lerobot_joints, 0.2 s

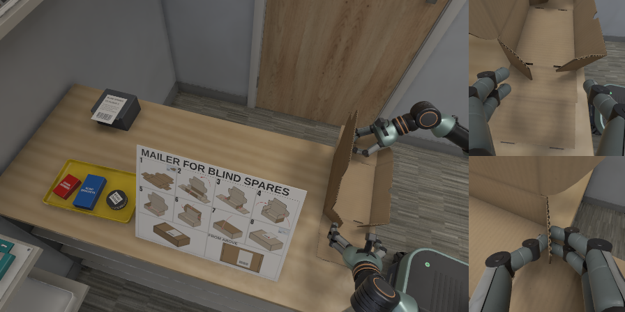R joints 26 -3 82 27 -63 52, 702 -107 37, 67 46 -59, 58 -82 2, 0, tips 0 -5 143, 12 10 145, -12 9 145. L joints 36 17 69 67 -96 15, 622 195 68, 16 -77 -61, -98 -19 -1, 94, tips 0 56 146, 12 -55 147, -12 -55 147. Torso joints 653. Base. Camera 806 591 905, 22 -49 -84, -90 -43 1
{"right_j1.pos": 25.7, "right_j2.pos": -3.5, "right_j3.pos": 82.5, "right_j4.pos": 27.1, "right_j5.pos": -63.1, "right_j6.pos": 52.3, "right_grip.pos": 0, "right_thumb_x.pos": 0.0, "right_thumb_y.pos": -4.9, "right_thumb_z.pos": 142.9, "right_index_x.pos": 11.5, "right_index_y.pos": 9.7, "right_index_z.pos": 144.7, "right_middle_x.pos": -11.5, "right_middle_y.pos": 9.1, "right_middle_z.pos": 145.5, "left_j1.pos": 36.2, "left_j2.pos": 17.4, "left_j3.pos": 69.2, "left_j4.pos": 66.9, "left_j5.pos": -95.8, "left_j6.pos": 14.9, "left_grip.pos": 75, "left_thumb_x.pos": 0.0, "left_thumb_y.pos": 56.4, "left_thumb_z.pos": 145.6, "left_index_x.pos": 11.5, "left_index_y.pos": -54.8, "left_index_z.pos": 147.0, "left_middle_x.pos": -11.5, "left_middle_y.pos": -55.3, "left_middle_z.pos": 146.9, "t1.pos": 652.6, "forward.pos": 0.0, "left.pos": 0.0, "turn_left.pos": 0.0}

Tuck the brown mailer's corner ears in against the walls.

{"right_j1.pos": 26.0, "right_j2.pos": -3.5, "right_j3.pos": 81.2, "right_j4.pos": 26.9, "right_j5.pos": -63.0, "right_j6.pos": 52.1, "right_grip.pos": 0, "right_thumb_x.pos": 0.0, "right_thumb_y.pos": 11.3, "right_thumb_z.pos": 133.9, "right_index_x.pos": 11.5, "right_index_y.pos": -0.6, "right_index_z.pos": 141.2, "right_middle_x.pos": -11.5, "right_middle_y.pos": -8.0, "right_middle_z.pos": 136.6, "left_j1.pos": 36.5, "left_j2.pos": 17.1, "left_j3.pos": 67.4, "left_j4.pos": 67.0, "left_j5.pos": -95.5, "left_j6.pos": 13.4, "left_grip.pos": 81, "left_thumb_x.pos": 0.0, "left_thumb_y.pos": 58.4, "left_thumb_z.pos": 145.6, "left_index_x.pos": 11.5, "left_index_y.pos": -56.8, "left_index_z.pos": 147.0, "left_middle_x.pos": -11.5, "left_middle_y.pos": -57.3, "left_middle_z.pos": 146.9, "t1.pos": 652.2, "forward.pos": 0.0, "left.pos": 0.0, "turn_left.pos": 0.0}
